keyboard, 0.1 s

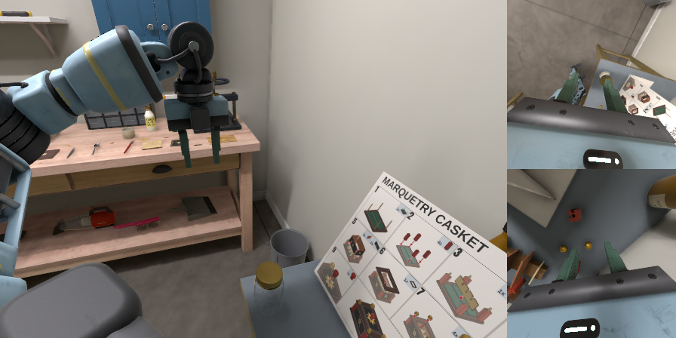R 522 449 211, 0 100 0, 39 0 92, 46. L -106 224 456, 0 100 -1, 94 0 33, 47. Base. Head 35 29. Camera 573, 0 48 88, 100 0 0

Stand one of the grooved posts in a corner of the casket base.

R> a21 f6 s1 e3
